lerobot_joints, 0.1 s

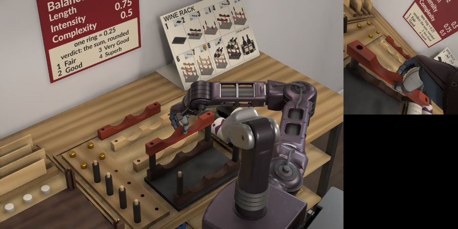R joints 106 75 -107 110 -117 68 -124, 494 -355 168, -4 -4 -100, 96 -27 -3, 23, tips 12 22 105, 19 57 106, 5 58 105, -9 36 47, -18 35 43. Torso joints 679. Base. Camera -291 673 1209, 50 -62 -61, -78 -62 -1
{"j1.pos": 105.8, "j2.pos": 75.3, "j3.pos": -106.7, "j4.pos": 110.3, "j5.pos": -117.3, "j6.pos": 68.0, "j7.pos": -124.2, "grip.pos": 29, "thumb_x.pos": 12.0, "thumb_y.pos": 21.7, "thumb_z.pos": 104.7, "index_x.pos": 19.3, "index_y.pos": 57.1, "index_z.pos": 105.6, "middle_x.pos": 5.3, "middle_y.pos": 58.3, "middle_z.pos": 104.6, "ring_x.pos": -8.7, "ring_y.pos": 36.2, "ring_z.pos": 47.0, "little_x.pos": -18.3, "little_y.pos": 35.3, "little_z.pos": 42.6, "t1.pos": 678.7, "forward.pos": 0.0, "left.pos": 0.0, "turn_left.pos": 0.0}

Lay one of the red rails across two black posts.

{"j1.pos": 107.4, "j2.pos": 75.2, "j3.pos": -105.5, "j4.pos": 110.0, "j5.pos": -115.5, "j6.pos": 70.1, "j7.pos": -125.6, "grip.pos": 43, "thumb_x.pos": 12.1, "thumb_y.pos": 15.8, "thumb_z.pos": 104.7, "index_x.pos": 19.7, "index_y.pos": 62.5, "index_z.pos": 105.1, "middle_x.pos": 5.3, "middle_y.pos": 62.9, "middle_z.pos": 105.3, "ring_x.pos": -8.7, "ring_y.pos": 35.7, "ring_z.pos": 50.6, "little_x.pos": -17.8, "little_y.pos": 33.3, "little_z.pos": 45.6, "t1.pos": 678.7, "forward.pos": 0.0, "left.pos": 0.0, "turn_left.pos": 0.0}
